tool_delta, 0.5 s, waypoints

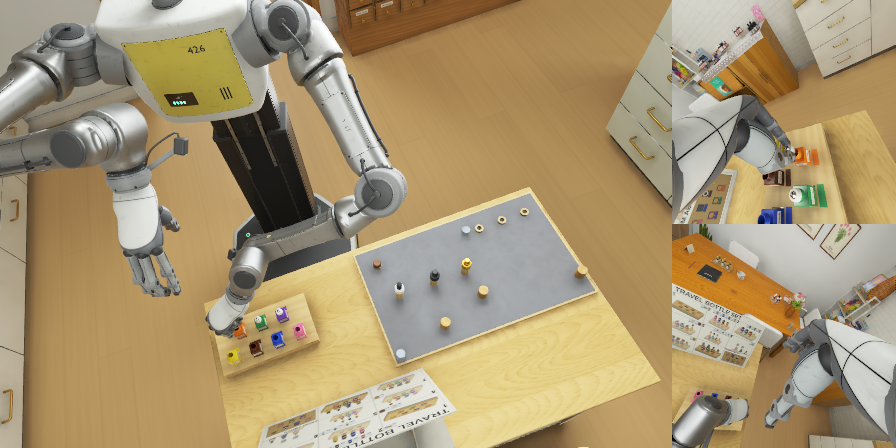R -375 706 369, 0 100 0, 5 0 -100, 104, tips 9 -10 133, 25 112 135, 7 113 135, -11 113 131. L -415 1145 392, 0 100 0, 78 0 62, 2, tips 16 -37 134, 18 -62 136, 7 -48 68, -11 -47 60. Base. Camera 1253, -11 86 50, 99 13 0

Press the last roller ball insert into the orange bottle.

R500500500 L500500510500500500498t506479493i503520492r500500500 B500500500
